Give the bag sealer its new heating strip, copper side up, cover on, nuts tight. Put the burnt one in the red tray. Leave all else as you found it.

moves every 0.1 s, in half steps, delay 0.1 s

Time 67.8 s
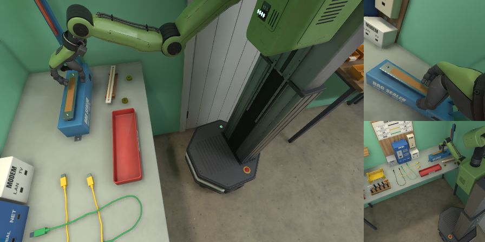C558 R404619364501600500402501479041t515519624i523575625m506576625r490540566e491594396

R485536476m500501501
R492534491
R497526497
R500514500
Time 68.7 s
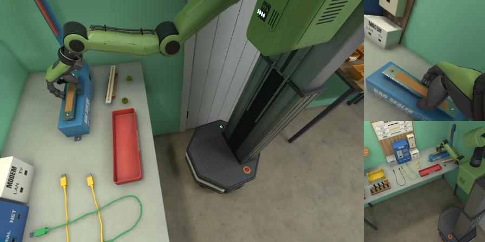C558 R400627359501600498403500477042t515518624i523575625m506575626r490540566e490592393

Rt500504500i500495500m500496500
Rt500501500i501500500m501500500
Rt502523494i499489498m500490496r500501498
Rt505544481i498479493m499479491r500500497
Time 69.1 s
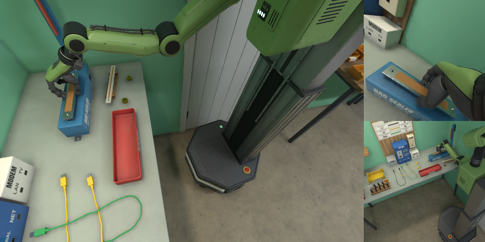C558 R400627359501600498403500477032t515523624i524570625m507570625r490540566e490592393

Rt507551471i497472489m498473487r500500497
Rt506546476i497475491m498476489r500500497
Rt505542480i497477492m500477491r500500497
Rt504535485i497481494m503481493r500500497
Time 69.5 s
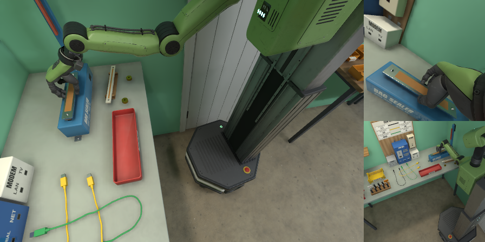C558 R400627359501600498403500476027t515527624i524569625m503569625r490540562e490592393

Rt503528490i498485496m502485495r500500497
Rt501520494i498489497m501489496r500501497
Rt500512497i499493499m501493498r500501497
Rt499507498i499495499m501495499
